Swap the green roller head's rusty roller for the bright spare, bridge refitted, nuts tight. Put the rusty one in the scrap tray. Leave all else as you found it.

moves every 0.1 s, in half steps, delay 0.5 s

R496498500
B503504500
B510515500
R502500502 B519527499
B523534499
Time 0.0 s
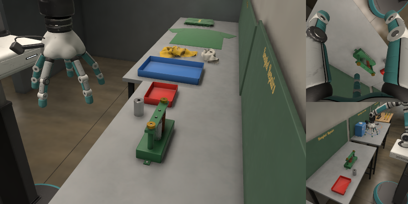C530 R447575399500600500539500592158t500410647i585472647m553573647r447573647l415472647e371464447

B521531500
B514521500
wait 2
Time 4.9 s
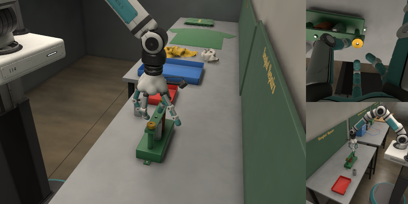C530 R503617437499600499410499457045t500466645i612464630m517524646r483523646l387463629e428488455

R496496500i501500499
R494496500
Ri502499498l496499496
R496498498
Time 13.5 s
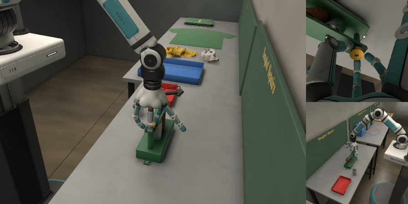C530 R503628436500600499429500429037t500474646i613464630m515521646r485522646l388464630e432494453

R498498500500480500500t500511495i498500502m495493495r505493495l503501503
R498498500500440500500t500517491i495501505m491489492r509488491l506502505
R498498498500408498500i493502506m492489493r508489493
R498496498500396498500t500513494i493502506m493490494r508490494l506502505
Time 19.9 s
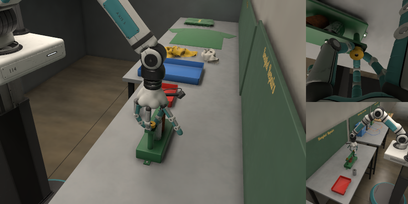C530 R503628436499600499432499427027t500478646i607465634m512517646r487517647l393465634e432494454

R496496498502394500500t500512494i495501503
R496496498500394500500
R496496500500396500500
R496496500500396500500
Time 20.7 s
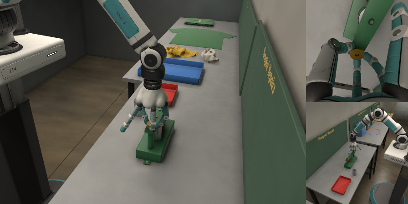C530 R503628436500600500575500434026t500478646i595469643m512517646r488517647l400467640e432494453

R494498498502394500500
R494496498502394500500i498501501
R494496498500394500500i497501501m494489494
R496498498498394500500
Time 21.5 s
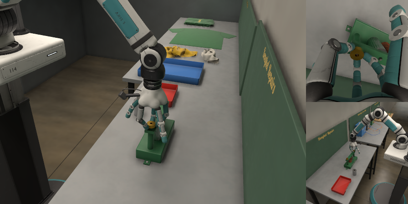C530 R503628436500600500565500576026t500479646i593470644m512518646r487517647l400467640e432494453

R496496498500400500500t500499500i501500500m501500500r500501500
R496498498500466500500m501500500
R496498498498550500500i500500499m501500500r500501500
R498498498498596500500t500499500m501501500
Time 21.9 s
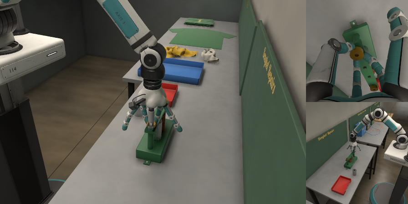C530 R503628436500600500491500600026t500479646i590471645m511517646r487517647l400467640e432494453

R498498498500606500500t500497500m502503500r498501499
R498498498500606500500m502504500r498502499
R498498498500606500500m501503500r497501499
R498498500500606498500m501501500r499501500
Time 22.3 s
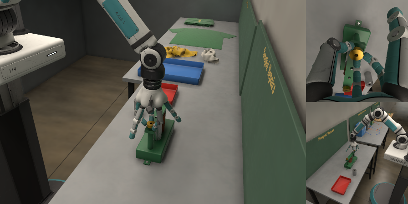C530 R502628436500600500452500587030t500477646i590471645m512518646r486519647l400467640e432494453

R498498500500604498500i510497495l494498495
R496498500500604500500t500499500i513496492m501500500l491497493
R496498500500606502500i516495490l493498495
R498498500500606500500i514495490
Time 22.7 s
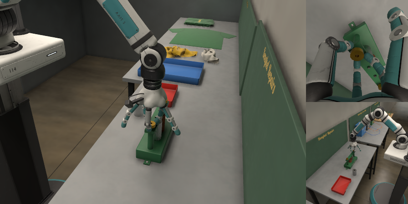C530 R503628436499600500528500596035t500474646i590471644m514521647r485521647l400467640e432494453

R498498498500606500500i510497492m501500500l496499496
R496498498500604500500i505498495l494498495
R498498498500604500500l494498495
R498496500500606500500i504499496
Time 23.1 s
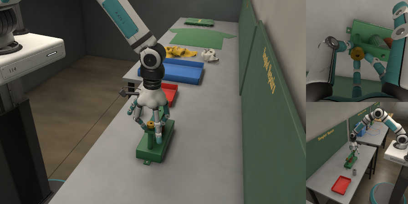C530 R502628436500600500588500547037t500474646i600468639m515521647r484522647l396466637e432493453

R498498500500606500500i504499496
R496498500498604500500
R496498500498604500500l499500499
R498498498500606498500
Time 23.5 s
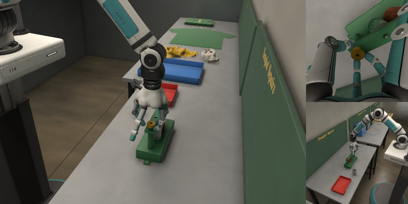C530 R503628436500600500595500470038t500473646i609465633m516521647r484522647l390464632e432494453

R498498498500606498500
R496498498500606500500l498499498
R496498500500606500500m499499500r501499500
R498498500500604500500t500504500m497496500r503496500
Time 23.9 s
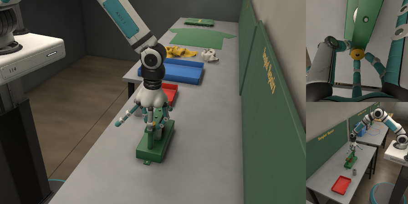C530 R503628436499600500545500411038t500473646i609465633m516521647r484522647l388464630e432494453

R498498500500602500500r503495500l499500499
R498498500500570500500t500504500m497496500r503495500
Rt500504500m497496500r504495500
R496496498498504500500t500499500m497496500r502497500
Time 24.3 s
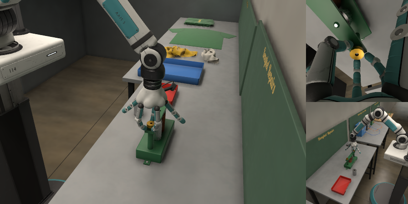C530 R503628436500600500467500406038t500473646i609465633m516521647r484522647l389464630e432494453

Rt500502499m498498499r502497498
Rt500508496i502499498m496495496r504494496l501500500
R498498500500498498500t500513494i499500501m494492494r507491494l504501503
R498498500502464498500t500514493i496501503m493491494r507491494l506502505
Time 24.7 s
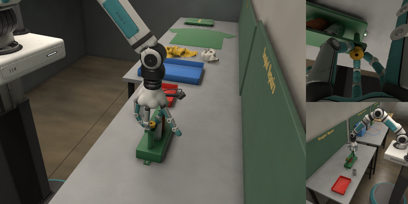C530 R503628436499600500419500441029t500477647i609465633m513518647r487518647l388464630e432494453

R498498498502422500500i495502504r507490494l505502504
R496498498500400500500i495502504l503501502
R496496500500394500500i494502504m495491495l502501501
R496496500500394500500i494502504r507491494
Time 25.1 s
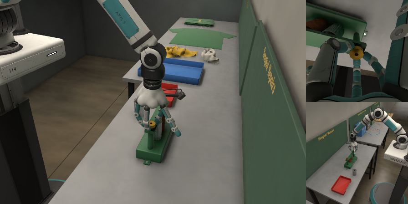C530 R502628436499600499419499441027t500476647i609465633m512516647r488516647l389464631e432494454

R496498500500394500500
R496496500500394500500i495501503l497499498
R496496500500394500500
R496498500500394500500
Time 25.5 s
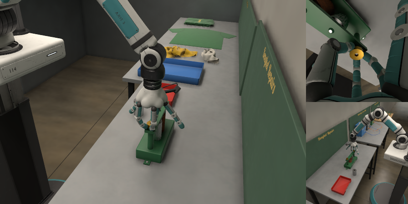C530 R503628436500600500465500406025t500478646i603467638m511516646r488516647l401468640e432494453

R494496500500394500500
R494496500502394502500t500512494i498501501m494490494
R494498498500396502500
R494496498500396500500
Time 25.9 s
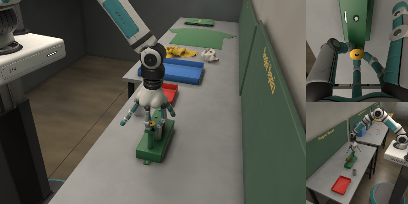C530 R503628436500600499543499410026t500478646i597469642m512516646r488516647l404469643e432493454

R494496498500394500500i498501501
R494498498500394502500
R494496498500394502500
R494496498500394500500
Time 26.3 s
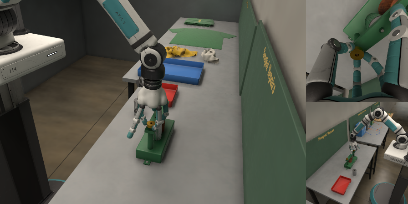C530 R503628436500600500595500468026t500479646i594469643m512517647r488517647l403469642e432493454

R494498498500394500500
R494496498500394502500
R496496498500394502500
R496496496500394500500
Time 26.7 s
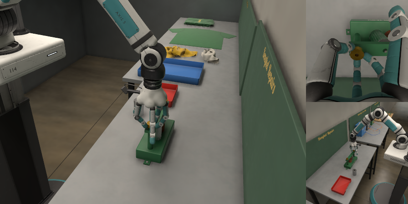C530 R503628436500600499593500536026t500479646i592470644m512517646r488517647l402469642e432493454

R496496496500396500500
R496496496500396500500
R496494496500394500500
R496494498500394500500
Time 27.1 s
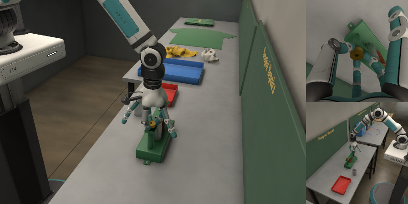C530 R503628436500600500539500592026t500479646i592470644m511517646r487517647l402469642e432493454

R496494498500398500500
R496494498500430500500
R498492498500472500500
hold
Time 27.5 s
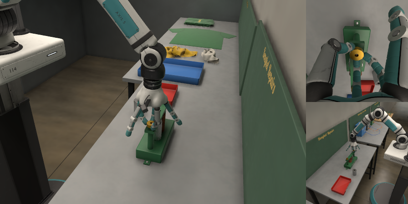C530 R503628436500600500453500588026t500479646i592470644m511517646r487517647l402469642e432493454

hold
R496496498
hold
hold
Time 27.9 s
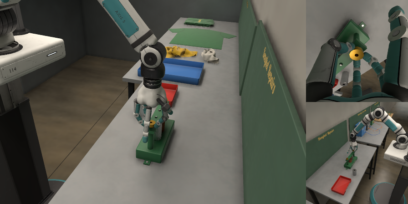C530 R503627436500600500411500545026t500479646i592470644m511517646r487517647l402469642e432493454

R496480498500502500500i498500500m496489495
R496460496500508500500
R493456484500526500500i498501501r508490494
R488464465500548500500
R484484445500568500500
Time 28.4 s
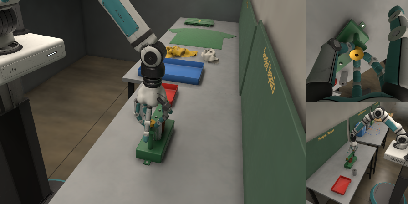C530 R503626436500600499410500545026t500479646i592470644m511517646r487517647l402469642e431493454

R479508428500584500500t500511494m493490494r505489494
R477532424500590500500
R479546430500592500500
R480558441498592500500
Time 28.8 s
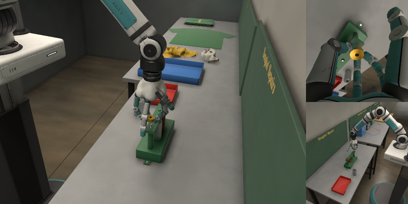C530 R502620434500600499415500553026t500478646i590471645m513516646r489517646l402469642e429490454

R483568451498592498500
R485574461498592498500
R488578469500592500500
R493582478500590500500
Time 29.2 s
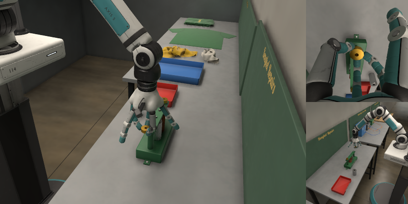C530 R498623418499600500467500594025t500478646i589471645m512516646r488516646l402469642e427491447

R495584486498590500500
R495578492498574500500
R496568496500550498500t500513494m494491495r506491495
R496550500500526498500
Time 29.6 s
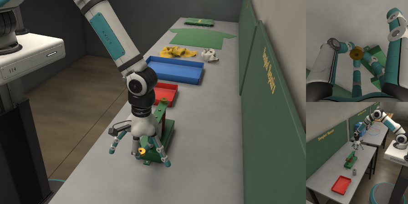C530 R495639408500600500536500593025t500478646i589471645m512516646r488516646l402469642e432500439

R496530500t500511495m495492496r505492496
R498512500t500504498m498497498r502497498l499500500
Rt500499500m501500500r500500499
Rr500501500
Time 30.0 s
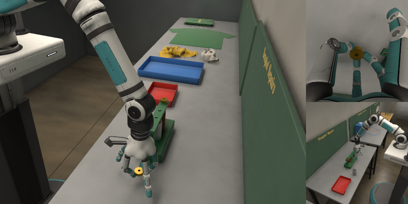C530 R494657406499600500582501557025t500478646i589471645m512516646r488516646l402469642e437513434

Rt500499500m501500500
Rm500501500r499501500l501500501
Rt500498500m501502500r498501500
Rt500494500i506498497m504506500r496505500l497499498
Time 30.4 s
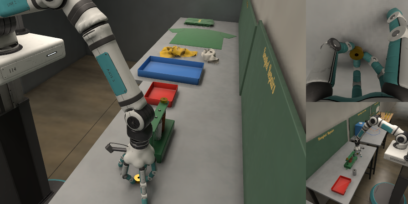C530 R494663405500600500586500551026t500477646i589471645m512516646r488516646l402468641e439519433

Rt500493500i513496492m505507500r495507500l492497494
R498494500t500496500i516494490l493498495
R498484500i516495489l494498495
R498466502i511496491l494498495
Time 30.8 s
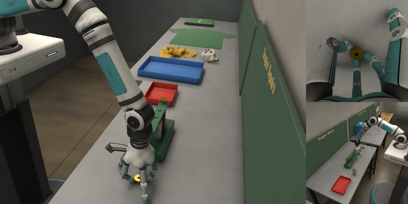C530 R494663405500600500586500551029t500475647i589471645m513517647r487518647l402469641e439519433

R498434504i507498494m500501500
R499406508i503499497
R503386518l496499496
R508382533500504500500i504499496l496499496
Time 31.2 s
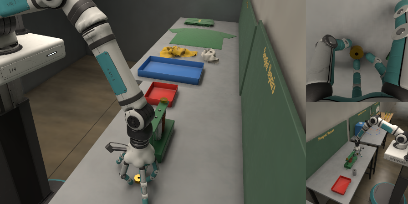C530 R494663405500600500586500551044t500469647i603467638m518524646r482524646l396466637e439518433

R511390547500514502500
R514404557500530502500l495498496
R516424561500558500500i503499497
R516440561502580500500
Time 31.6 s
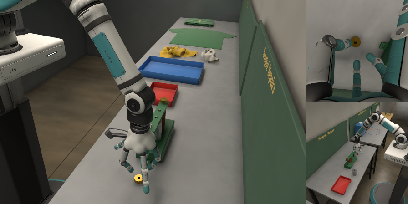C530 R495647407500600500586500551046t500469647i610465632m518525647r482525646l391465633e436508435

R516454563502588500500
R516460565500590500500i504498496
R517468569500590500500
R519474571500588500500i503499497
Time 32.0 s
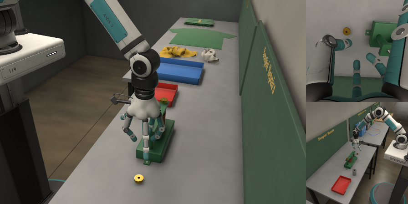C530 R497626416500600499591500541046t500469647i610465632m518525647r482525646l391465633e429493444

R517482573502588500500i501500499
R517486575502588498500
R517492575500588498500
R519496575500588500500
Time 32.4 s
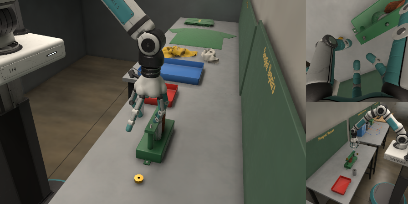C530 R501615430500600499598500478046t500469647i611464631m518525647r482525646l387464629e426487453

R519502575500588500500
R519508573500588498500
R517516573500588498500
R517522571500588498500
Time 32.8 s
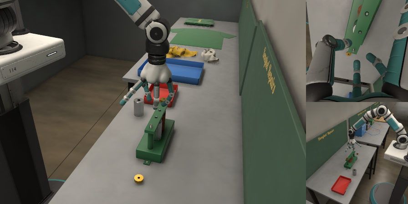C530 R506611447500600500563500422046t500469647i612464630m518525647r482525646l387463629e426486460

R516530567502588500500t500502500m499499500r501500500
R514540557502584498500t500504500m498497500r502497500
R509552543500576498500t500505498i501500499m497497499r503497499l501500501
R503550522500550500500t500501500m500499500r501500500l500499500
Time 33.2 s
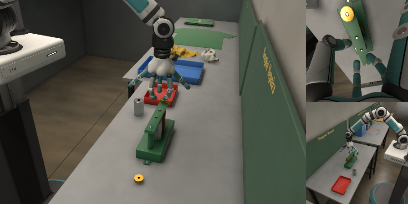C530 R510612464500600499502499400046t500469647i611464631m518525647r482525646l387463629e429488467

R500544506t500502500m499498500r501498500l499500500
R498526498t500503501i502499498m498497501r502497501
R496508498500500498500t500504500
Rt500505500m497496500r503496500
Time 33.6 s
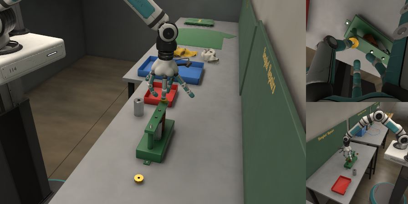C530 R515621480500600500435500424042t500472647i611464631m517523647r483524646l387463629e434494474

Rt500500499m496495500r503495500
Rr503495500
Rt500499500r503495500
Rt500503499m498498498r502498498
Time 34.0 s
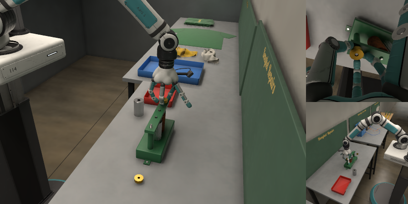C530 R516629482500600500424499435035t500475647i611464631m515521647r485521647l387464630e438500476

Rt500512495i499500501m494493495r506493495l501500501
Rt500519490i496501503m490488491r510488491l504501504
Rt500521488i493502506m488485489r512485489l507502506
Ri494502505m489485490l507502506
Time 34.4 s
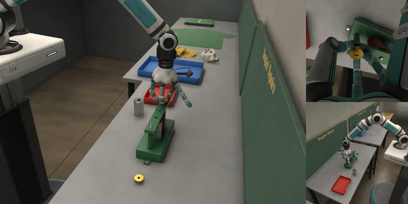C530 R516629481500600499424500435029t500475646i612464630m513517647r487517647l388464630e438499476

Ri494502505l506502505
Rt500519489i494502505r510486490l506502504
Ri494502504
R496496500500498500500
R496496500500464500500i499501501l506502504
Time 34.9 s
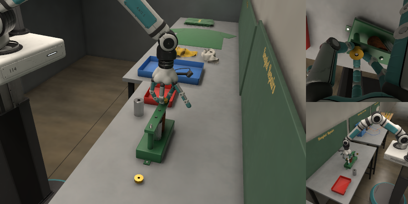C530 R515629482500600499424499435026t500477646i608465633m511516646r488516646l391465633e438499476

R498496498500422500500
R498496500502400500500r510486491l506502504
R498496500502396500500
R496496500500394500500
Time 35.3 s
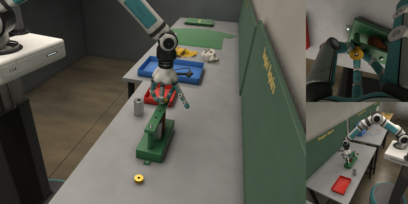C530 R515629482500600499424500435025t500477645i601467639m511516646r489515646l399467639e438499476

R496496500500394500500
R496498500500394500500
R496498500502394500500
R494496500502396502500
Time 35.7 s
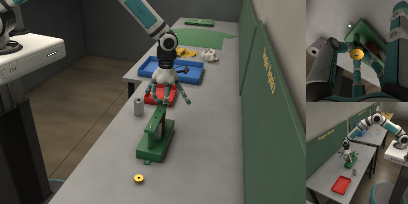C530 R516629481500600500463500407025t500477645i599468641m512516646r489515646l405469643e438499476

R494496500500396502500m490484490r510485490
R494498500500394500500
R492498499500394500500
R492496499500394502500
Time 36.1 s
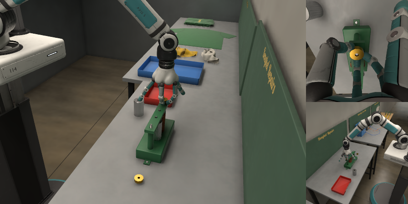C530 R516629481500600499531499405025t500478645i600468640m512516646r489516646l406470644e438499476

R492498499500394502500
R492498497500396502500
R492496497500396502500
R492498497500394502500
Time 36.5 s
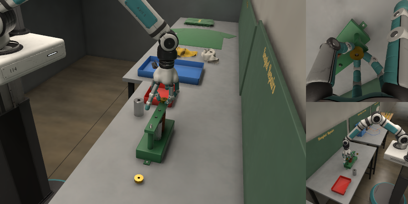C530 R516629482500600500594500465025t500478645i600468640m512516646r489516646l406470644e438499476

R492498495500394502500
R492496495500396502500
R492498495500396500500t500518490m490482489
R494498496500394500500
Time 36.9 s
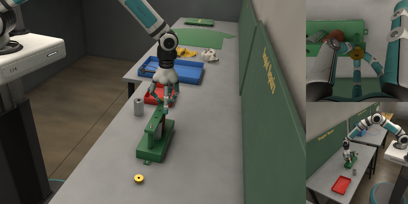C530 R516629482501600500591500542025t500478645i600468640m512517646r489516646l406470644e438499476

R494496496500394500500
R494498496500396500500t500516492m492484491r510486491
R496498496498396500500t500508496m496493496r505494496
R496496496498396500500t500500499m500501500r500501500
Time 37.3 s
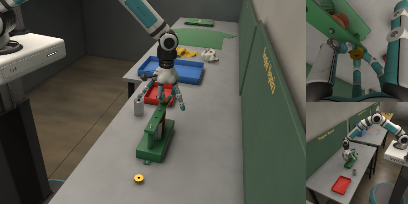C530 R516629482500600500542500591025t500478645i600468640m511517646r488516646l406470644e438499476

R496498496500450500500t500500499
R498498496500534500500t500500499m501500500r500501500
R498498496500588500500t500499500m501500500
R498498498500604500500t500498500m502501499r500501499
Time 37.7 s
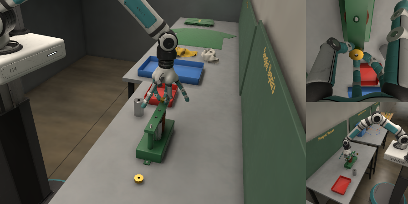C530 R516629482500600500465500594025t500478645i600468640m511516646r488516646l406470644e438499476

R498498498500606500500t500498500m502502499r498500499
R498498498498606500500t500499500m501502500
R498498500498606500500t500501500
R498498500500606500500t500502500r499498499
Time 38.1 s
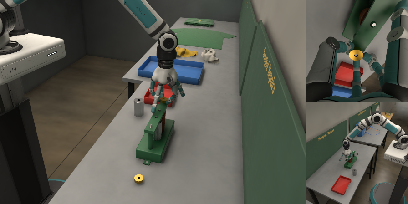C530 R515629482500600500431500572029t500476645i600468640m511518647r486518647l406470644e438499476

R496498500500604500500r500499500
R496498498500604500500i502499499l498499499
R496496500500606498500r501500500
R498496498500606498500
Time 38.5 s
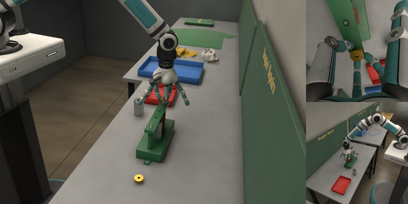C530 R516629481500600500503500600034t500475645i600468640m514519646r485521647l406470644e438499476

R498498498500604500500
R498498498500604500500
R496498500500606500500
R496498500500606500500
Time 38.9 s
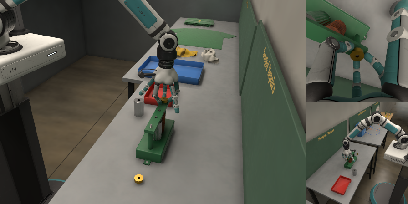C530 R516629482499600500573501568033t500476645i600468640m514520647r485519646l406469643e438499476

R496498500500604500500
R498498498500604500500
R498498498500606500500
R496498498500606500500t500499500i503499498m501501499r499501500l498500498
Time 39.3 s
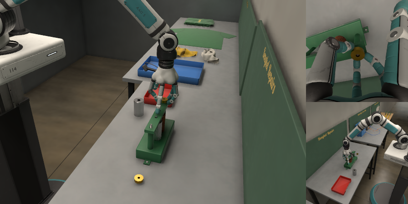C530 R516629481500600500600500495032t500476645i600468640m514520647r485520646l404469643e438499476

R496496500500604500500i504499497m501501500l496499497
R498496500498604500500
R498498500498606500500t500499500i505498496m501501500r499501500l494498496
R496498500500606498500t500501501i511496490m499498500r502498500l486495489
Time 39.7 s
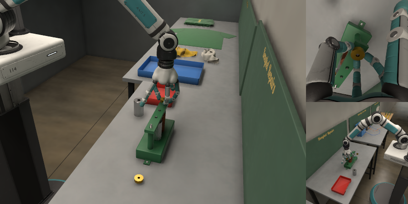C530 R516629482500600500566500425032t500476645i600468640m514520647r485520646l404469643e438499476

R496498498500604498500t500502501m498496500r503497500
R498498498500584500500l491497492
R498498498500544500500t500499500m498496500r503496500
Rm497496500r503496500
